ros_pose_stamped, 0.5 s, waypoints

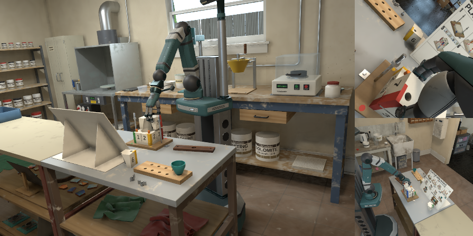R 445 139 965, -9 -6 -99, 93 34 -10, 52, tips 15 13 124, 24 80 125, 7 80 125. Base. Camera 1182 1421 1346, -55 -79 -26, -81 59 -8
pose: {position: {x: 0.4452, y: 0.1389, z: 0.9653}, orientation: {x: -0.571, y: -0.819, z: 0.049, w: 0.018}}
gripper: {position: 0.0522}
thumb: {thumb_x: 0.0151, thumb_y: 0.0130, thumb_z: 0.1242}
index: {index_x: 0.0236, index_y: 0.0802, index_z: 0.1253}
middle: {middle_x: 0.0066, middle_y: 0.0803, middle_z: 0.1249}
base: {forward: 0.0000, left: 0.0000, turn_left: 0.000}

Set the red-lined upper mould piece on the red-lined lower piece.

pose: {position: {x: 0.4456, y: 0.1410, z: 0.9564}, orientation: {x: -0.570, y: -0.820, z: 0.048, w: 0.018}}
gripper: {position: 0.0376}
thumb: {thumb_x: 0.0165, thumb_y: 0.0393, thumb_z: 0.1191}
index: {index_x: 0.0225, index_y: 0.0676, index_z: 0.1235}
middle: {middle_x: 0.0056, middle_y: 0.0675, middle_z: 0.1219}
